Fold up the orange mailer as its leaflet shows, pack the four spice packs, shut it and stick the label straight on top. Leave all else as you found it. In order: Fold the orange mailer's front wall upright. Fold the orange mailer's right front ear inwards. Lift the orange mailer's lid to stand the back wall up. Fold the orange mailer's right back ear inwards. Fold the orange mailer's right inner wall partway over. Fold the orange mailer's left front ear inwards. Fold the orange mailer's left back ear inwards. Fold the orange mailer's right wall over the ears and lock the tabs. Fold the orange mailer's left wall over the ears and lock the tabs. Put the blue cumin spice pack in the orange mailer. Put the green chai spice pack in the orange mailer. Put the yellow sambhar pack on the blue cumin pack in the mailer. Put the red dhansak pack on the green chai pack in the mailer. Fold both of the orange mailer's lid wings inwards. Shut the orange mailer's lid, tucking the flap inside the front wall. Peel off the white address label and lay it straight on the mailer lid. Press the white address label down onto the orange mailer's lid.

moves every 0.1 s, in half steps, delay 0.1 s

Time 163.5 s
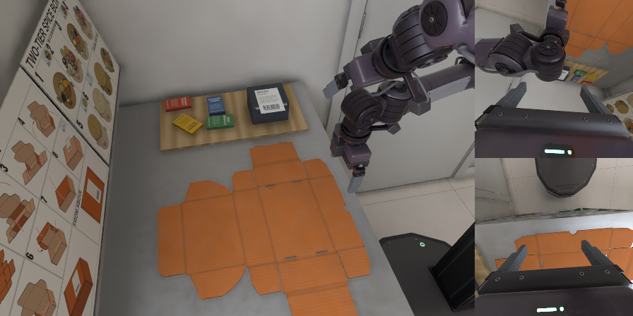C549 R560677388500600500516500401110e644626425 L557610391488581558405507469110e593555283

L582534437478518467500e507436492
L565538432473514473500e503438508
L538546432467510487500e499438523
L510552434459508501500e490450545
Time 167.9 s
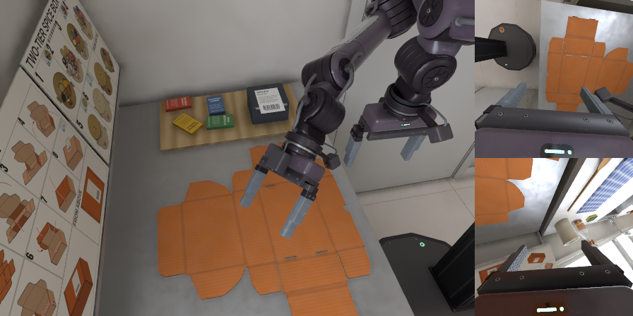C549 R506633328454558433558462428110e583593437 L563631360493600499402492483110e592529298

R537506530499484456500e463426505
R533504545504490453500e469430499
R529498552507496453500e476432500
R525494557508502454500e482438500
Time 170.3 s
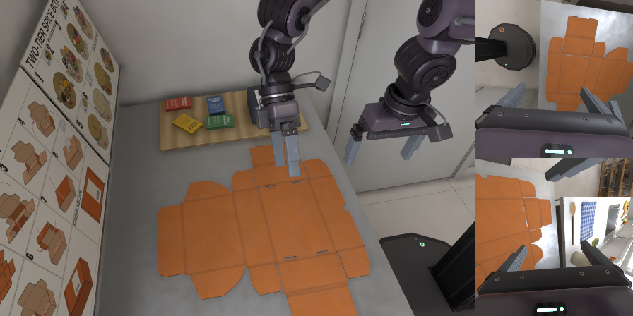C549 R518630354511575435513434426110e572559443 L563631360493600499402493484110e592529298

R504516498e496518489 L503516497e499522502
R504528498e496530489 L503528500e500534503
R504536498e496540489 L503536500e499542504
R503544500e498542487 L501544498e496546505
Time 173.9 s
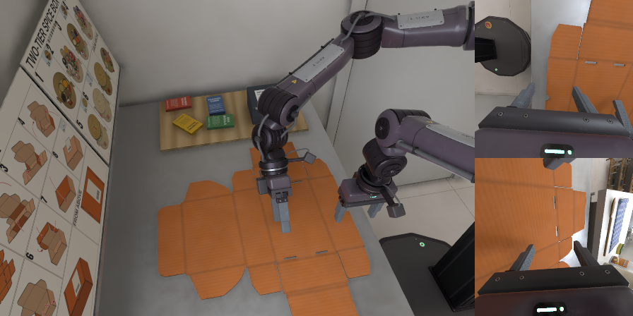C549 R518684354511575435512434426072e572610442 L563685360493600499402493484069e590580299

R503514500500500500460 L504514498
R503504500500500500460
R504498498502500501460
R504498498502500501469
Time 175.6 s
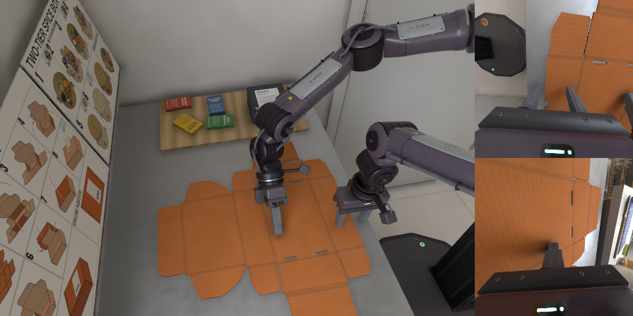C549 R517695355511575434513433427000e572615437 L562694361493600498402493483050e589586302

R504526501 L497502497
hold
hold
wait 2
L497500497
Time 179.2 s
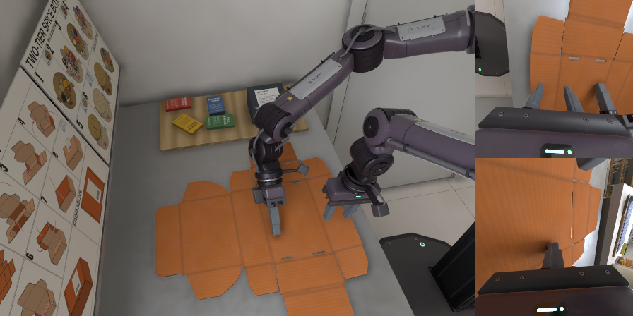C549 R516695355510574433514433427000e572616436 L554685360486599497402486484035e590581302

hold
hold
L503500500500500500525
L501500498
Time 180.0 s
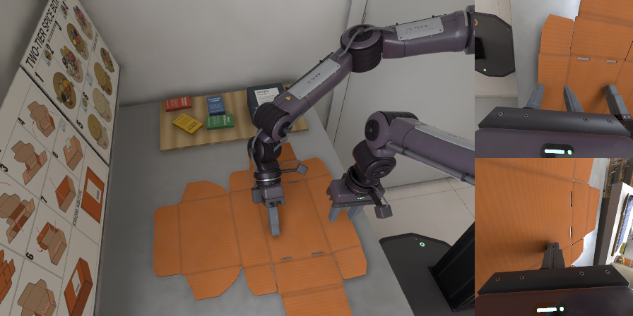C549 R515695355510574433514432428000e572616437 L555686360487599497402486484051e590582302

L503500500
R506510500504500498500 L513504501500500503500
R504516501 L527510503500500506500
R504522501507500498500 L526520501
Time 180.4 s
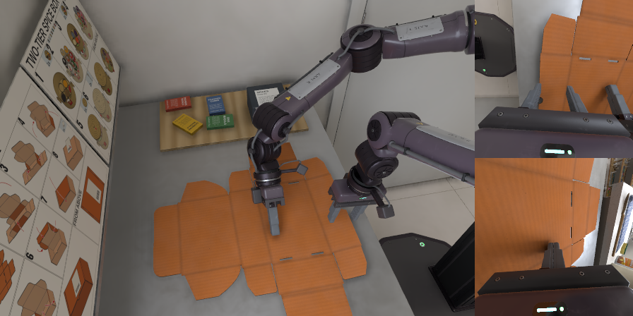C549 R515695355510574434513433427000e572616436 L557687360485599497402485484051e590582302

R503528500507502498500 L511534499500500503500
R503528500 L498536499
L491528498e498510506
L486518495
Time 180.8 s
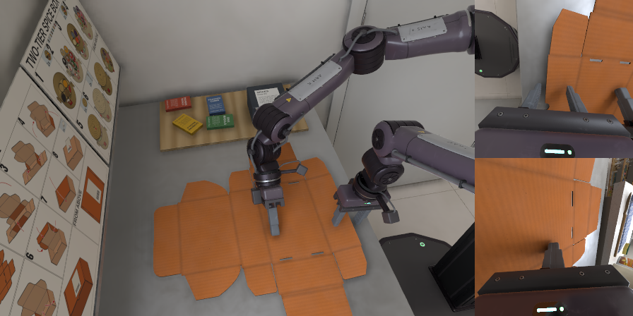C549 R515695355511575434513434426000e571616434 L559693361483599497403483484051e589586303

L484508494
L488504495
hold
hold
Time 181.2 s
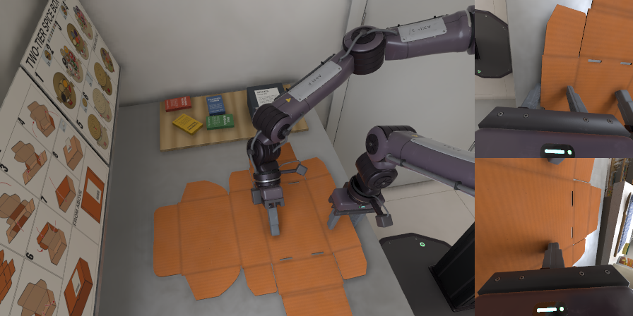C549 R515695355511575434513433426000e571616433 L557695360484599497403483484051e588587304

L494498498
L490490496502500501500
L486482495
L483476493502500504500
R506526500 L481472494500500506500
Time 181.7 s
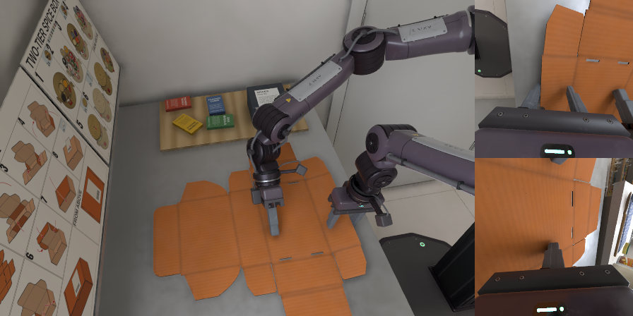C549 R515695355510575434513434426000e571616433 L556693360484599498403483484052e589585302

L477470493498500506500
L474470493498498506500
L478480494
hold
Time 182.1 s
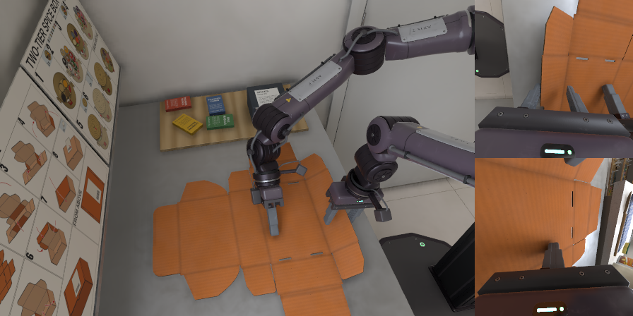C549 R514695355510575434513433426000e571616433 L553687359481598497403481484052e590582302

L490498496500500503500
L493498496
hold
hold
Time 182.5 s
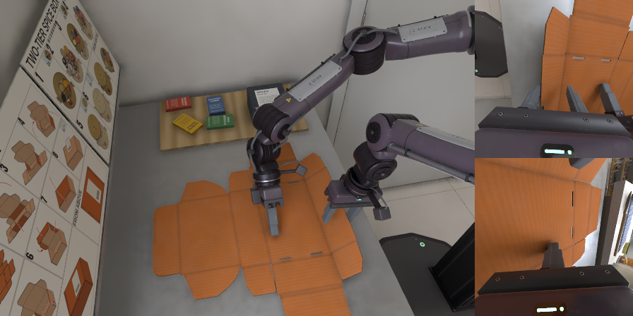C549 R514695355510575434513433426000e571616433 L552686359481598497403481484051e590582302

L484490494502498504500
L471478493500498506500
L460478491499500507500
L455486490499500507485
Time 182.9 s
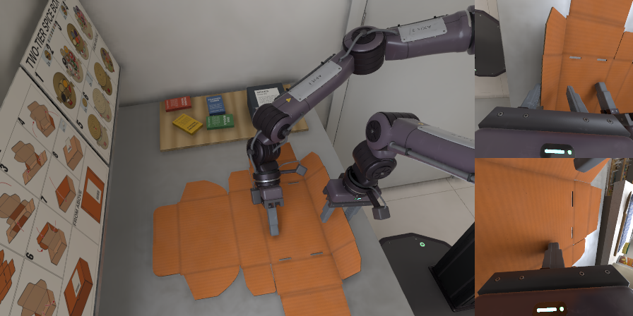C549 R514695355510575434513433426000e571616433 L549684359479598497404479484052e590580302

L471500493501500490500e498502511
L495518496504500469475e493516523
L504532498505498467500
L498540499506498478460
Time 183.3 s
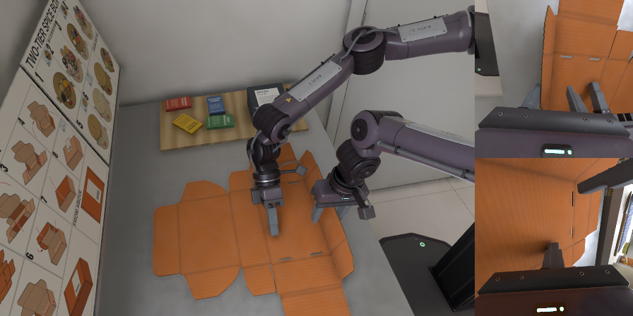C549 R514695355510575434513433426000e571616434 L546684358489599498402489484047e589582304

L495532496502500489468
hold
hold
hold
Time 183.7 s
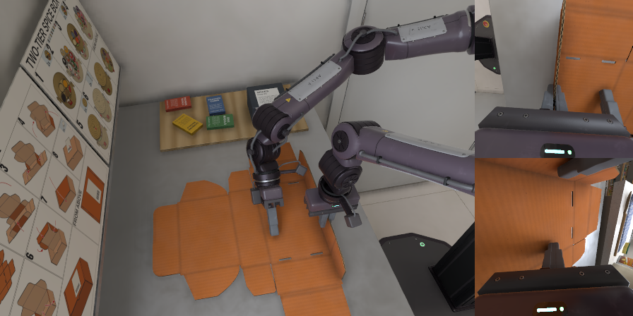C549 R514695355510575434513433426000e571616434 L545689358500600500401500484003e588586307

hold
R507502501
R507474504 L503504497
R510446525 L518504492
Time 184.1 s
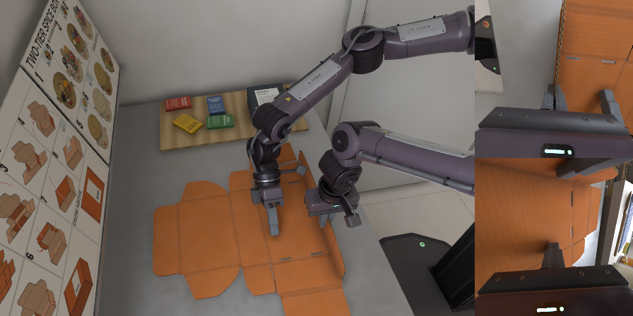C549 R515695355510575435512434426000e571616434 L545689358500600500401500484003e588586307

R512426547498500499500 L539504489
R519436572 L556504488500500500500
R522450584496498499500e520474571 L563502489500500500500
R521460588494498500500e524478569 L563502486500500500500
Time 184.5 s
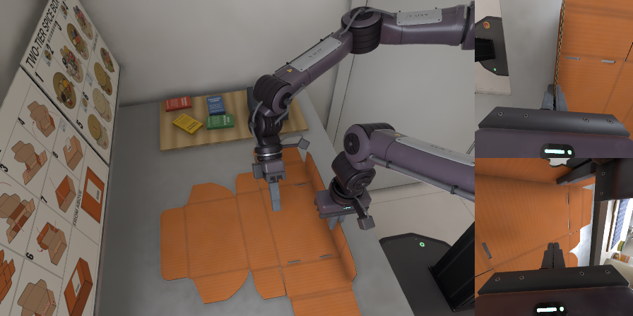C549 R517681367511575435512434426000e573610448 L552689357498600500401498484003e589585302

R521462588496498499500e529480560 L557502486500498500500
R532466584496500499500e535484566 L550502488500498500500
R548470579496500499500 L543502490500500500500
R565478571 L528502493
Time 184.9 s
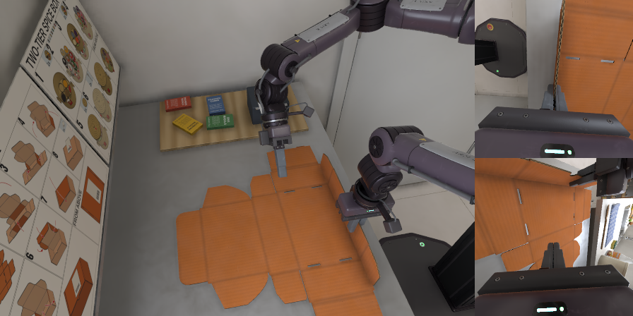C549 R522674387511572432512431429000e581606465 L563689354496600499402496483003e591584295

R579484559498498499500
R588490545
R593494537 L504502498
R596498534
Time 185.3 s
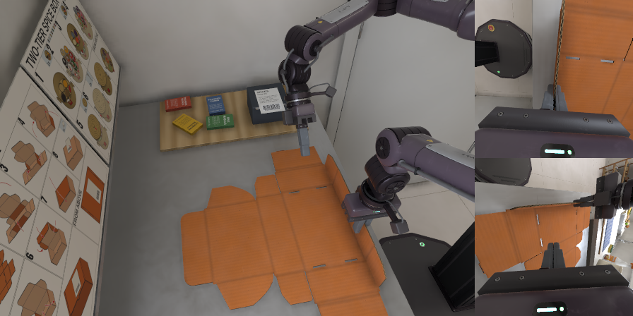C549 R542670401512572431512430429000e600604485 L565689354496600499401496483003e591584293

R594504532
R589522525
R583544515
R567566503
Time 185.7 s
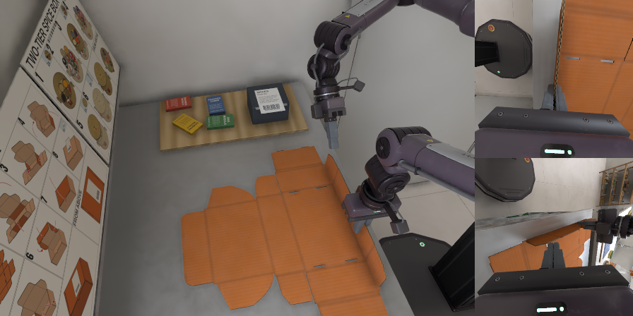C549 R562676407512572431512430429000e616603494 L565689354496600499402496483003e591584293

R546576496
R522568490
R502550489
R497526492e481506491
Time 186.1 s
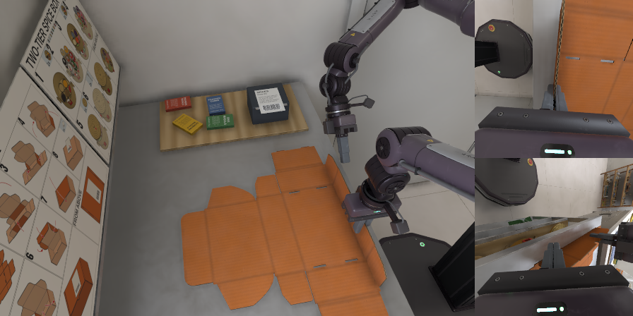C549 R567690405512571431512430430000e615606493 L565689354496600500401496483003e591584293

R500508497
hold
hold
hold
hold
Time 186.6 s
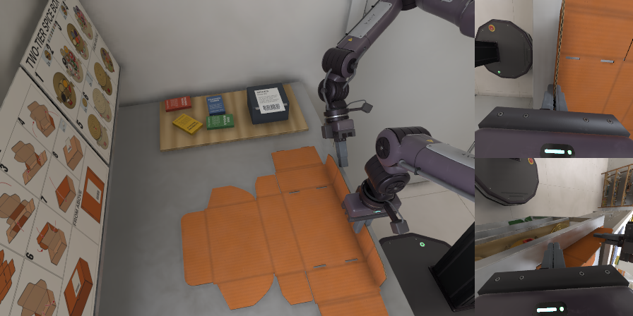C549 R567691405512571431512430430000e614606493 L565689354496600500401496483003e591584293

hold
R498498499
hold
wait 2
R498498496
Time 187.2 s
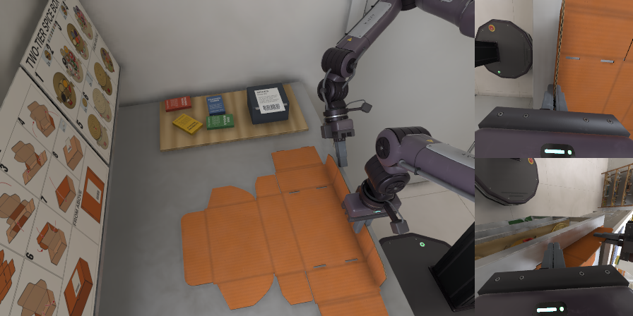C549 R567691405512572431512430430000e614606493 L565689354496600500401496483003e591584293

R490496494497500500500
R462496501
R437496508
R426496491
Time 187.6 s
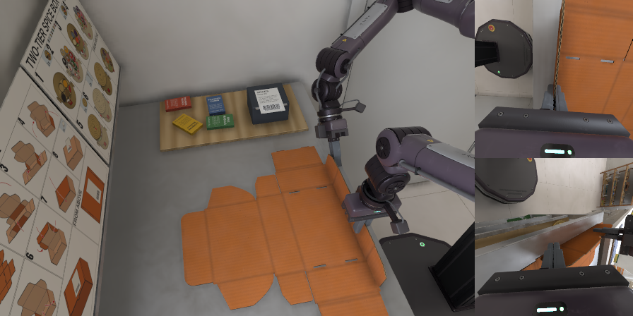C549 R558691406512571430512429430000e609607490 L565689354496600500401496483003e591584293

R430496465
R445496438
R469496420e446512458
R501498421e467506471
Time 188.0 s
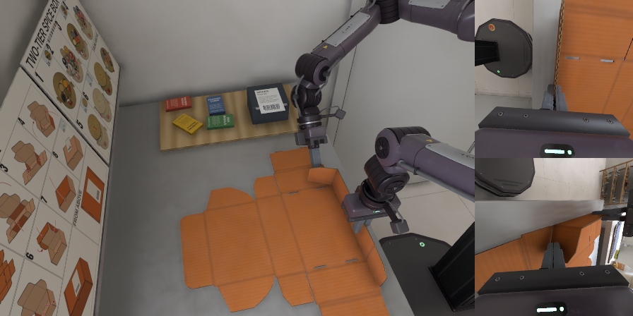C549 R546690394513570430512429431000e597611481 L565689354496600499402496482003e591584293

R523498432
R539498446
R547500462
R541500478
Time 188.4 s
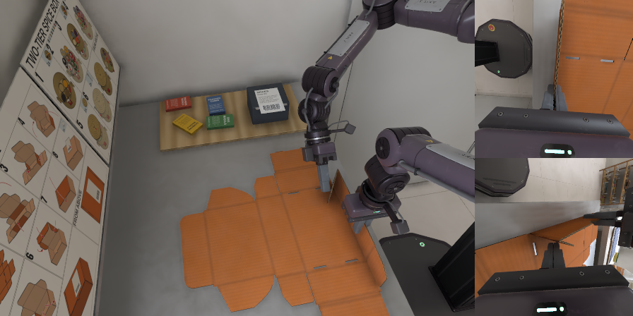C549 R552690382512571430512429430000e595612480 L565689354496600499402496483003e591584293

R532500491
R518498497
R510500498
hold
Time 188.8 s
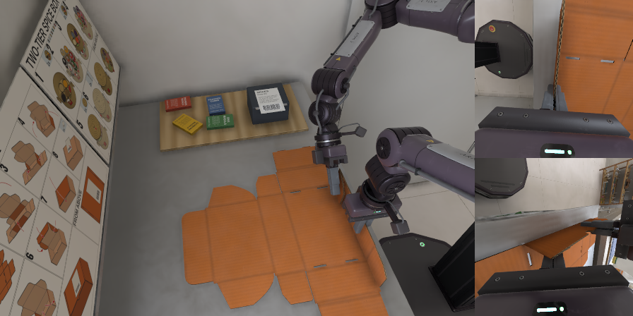C549 R557690381511571430512429430000e597613481 L566689354496600500401496484003e591584293

hold
R475500513
R447498530
R445498547
R461496556
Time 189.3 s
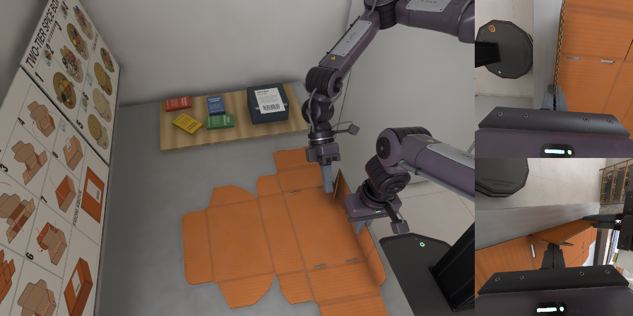C549 R551690384512571430512429430000e595612480 L566689354496600500401496484003e591584294

R471480554
R468464546500502500500
R446454540497508495500
R423454536495516488500e467486477 L501500498
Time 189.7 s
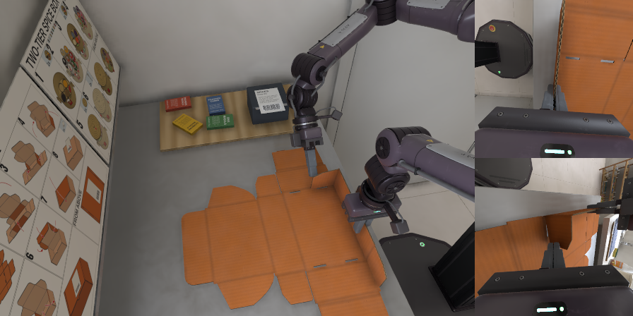C549 R542686396512570430512429431000e596610481 L565689354496600499401496483003e591584293

R405460526492522482500e453488459 L497496497503500500500
R399468518490526478500 L494490495507500501500
R397472514490528475500 L497480495513500501500
R397472511489530477500 L502472491517500502500
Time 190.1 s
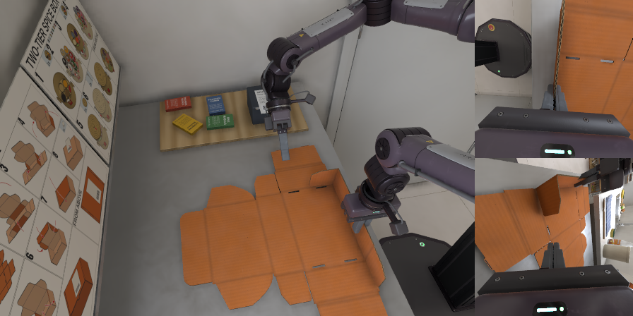C549 R522678403509564424491425435000e588608474 L564689354496600501401496483003e592583292

R397474511489532477500e436492401 L505466491520500504500
R400480508490530478500e443496386 L505462488521500503500
R419502492493524483500e454522382 L506460487524500503500e537492437
R446530474495516488500e473554391 L506464487524500503500
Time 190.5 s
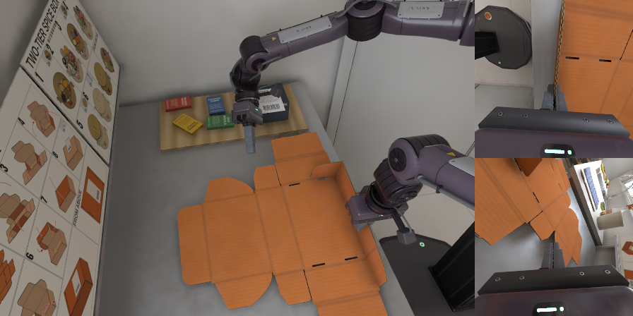C549 R496673405502556417461424448000e573608447 L565681351493598517402496483003e599581276

R478546465497510495500e489556424 L505470488520498502500
R503546463e500542457 L504476490514498502500
R513528458 L504486495
R515508447 L503496500504500498500
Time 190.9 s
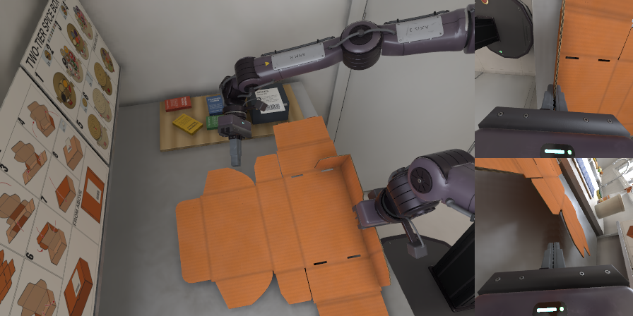C549 R491682397500554416455425452000e572616437 L565675349491595529402496482003e605580268

R517498435 L502502501502502494500
R518498428 L500506503499502492500
R518496434 L499518507492502493500
R517492448499498502500 L501530511483500495500
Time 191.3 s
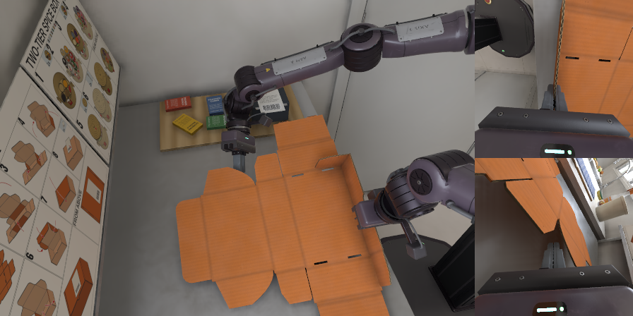C549 R494682383499554416455425452000e571615436 L565676349495596528402500483003e602581271

R521484473492492506500 L501538514477502496500
R528480493482484511500 L501540517474504496500
R534474503477480514500 L501538514476504494500
R539466505473476516500 L503536508477504493500
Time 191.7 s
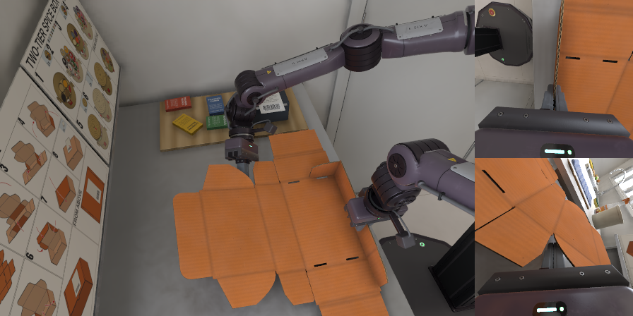C549 R496680378502548413461420455000e572616438 L564683352496599514402499482003e596582281

R546458506468470515500 L506530502480504493500
R557454508465462512500 L507522498485504492500
R566462510468462506500
R571474510476466503500 L505504497496500499500
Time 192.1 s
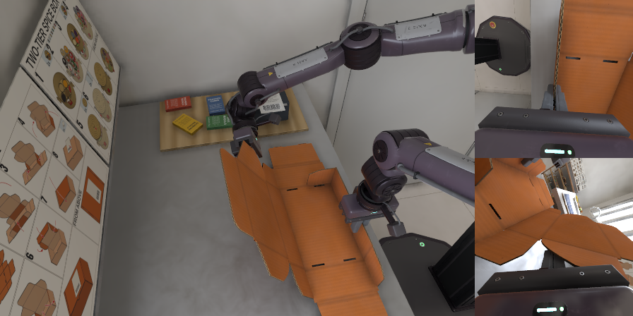C549 R505672380519528406479407468000e572617440 L564689354498600502401498483003e591584292

R573486508490474499500 L505504497496500510500e498494511
R573496508501482498500 L508504499494498524500
R569506510513494501500 L511504499493498542500
R566516510520502504500 L514506499491498553500
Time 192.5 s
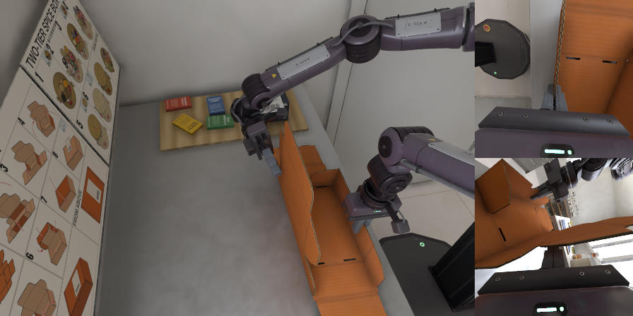C549 R520669383537519409486405474000e574614447 L565689354489599498402489484003e591582294

R561522509523510507500 L515508498491496556500
R559528509526514510500e557510590 L515508498489496555500e485514580
R553530509526516512500e562508581 L513510498490498547500e488524596
R540524506521516513500 L510508498493498539500
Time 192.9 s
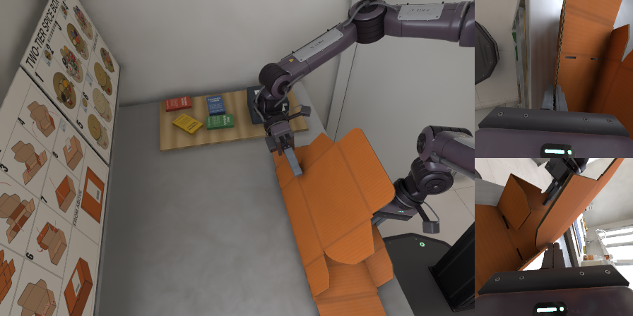C549 R533674385530536412488409459000e584613467 L568690354449586492416448486003e589583305

R507506501507506504500 L507506498496498523500
R474488496494494495500 L501502496499498504500
R441476491487488491500 L494500492502496483500
R420474494484490491500 L491498492504496469500
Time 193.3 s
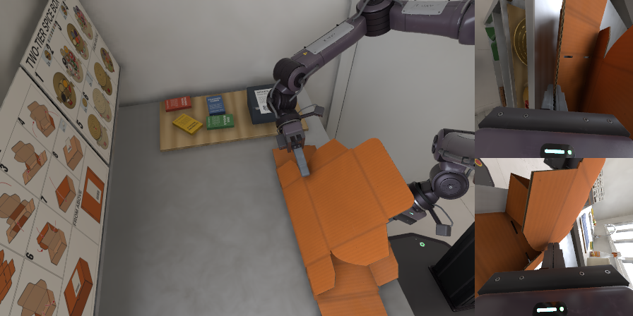C549 R535676386525542413490411455000e587614471 L569691355434574490427433488003e588587318

R408486502488498495500 L491498492506498457500
R406504516494508500500 L490496494508498448500e513482416
R411522531500514506500 L490498496510500450500e513490434
R423538545508516509500 L491500498508500454500
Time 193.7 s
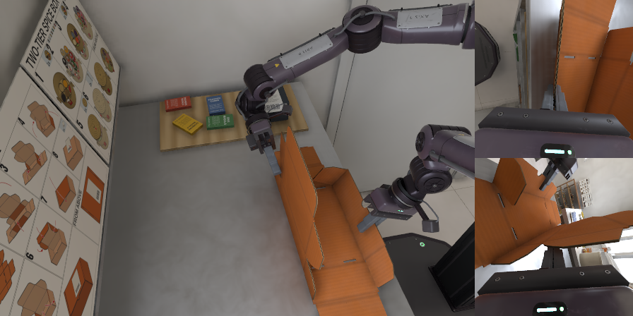C549 R513674388526533409487408463000e573614444 L567690354464593493408463484003e590581298

R447542554518514513500 L494500498509500460500
R471540557528508514500 L494502498508500467500
R490538539531502516500 L498502499506500476500
R501536511529498518500 L500502500506500484500
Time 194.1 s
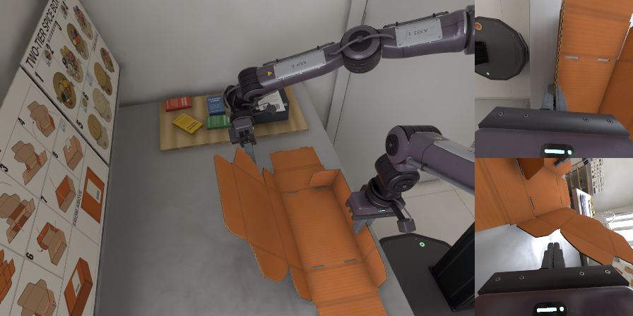C549 R501683399516549414493414450000e572617439 L565689354491600498402491483003e591583294

R509536489528492519500 L501502498505500491500
R514532481527490518500
R516524479521492516500
R513516485515494510500
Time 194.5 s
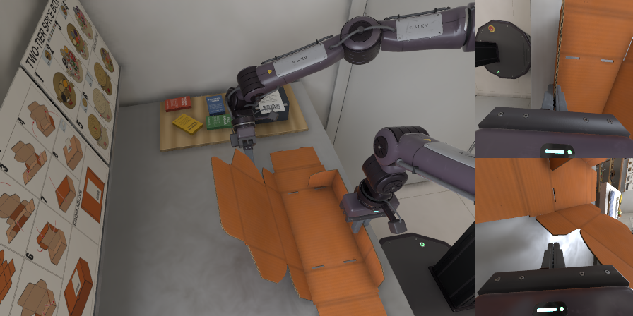C549 R502690398513565425506424435000e572612441 L564689354496600499401496483003e591583294

R508508491508496507500
R505500494503498503500
hold
hold
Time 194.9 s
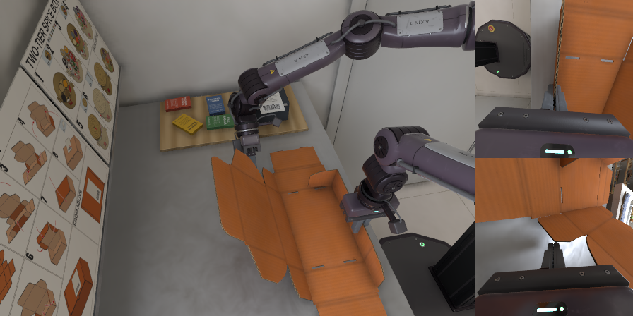C549 R503693396512571430512429430000e572611443 L564689354496600499401496483003e591583294

hold
hold
R507498498
R508498497
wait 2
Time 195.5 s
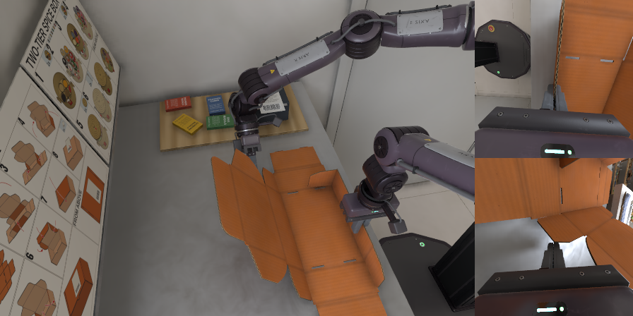C549 R504693395512571430512429430000e572610443 L564689354496600499401496483003e591583294

hold
R539494510
R574488519
R583470512e545480606
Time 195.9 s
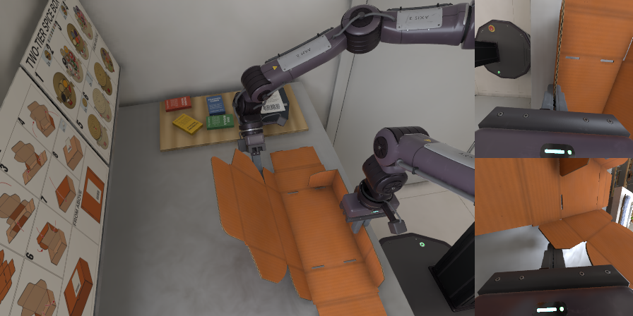C549 R509692397512571430512429430000e573610448 L564689354497600499401496483003e591583294

R581460489
R568460456
R555472431
R532488421
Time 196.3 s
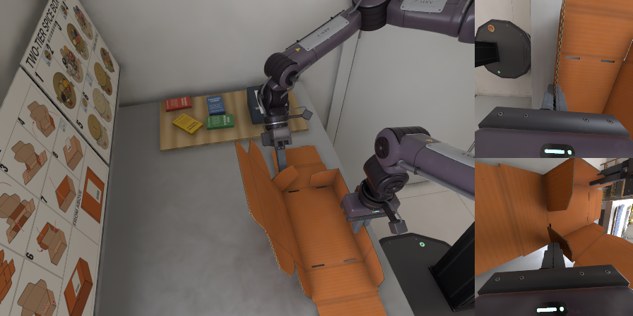C549 R524685392511571430512429430000e583606468 L564689354496600500401496484003e591583293

R508504424
R493514435
R483518453
R484516470
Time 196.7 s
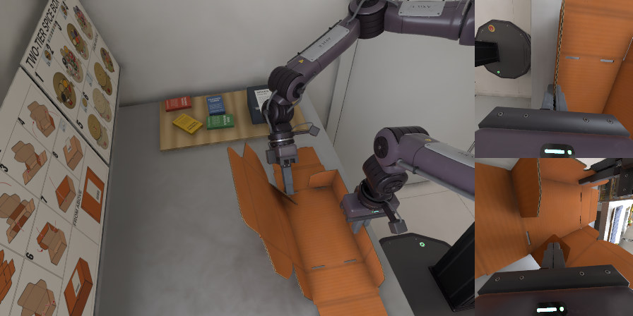C549 R525687378512571430512429430000e581609464 L564689354496600499402496483003e591583294

R488512484
R494506492 L503502500503500500500
R501500498
R515488516e507488517
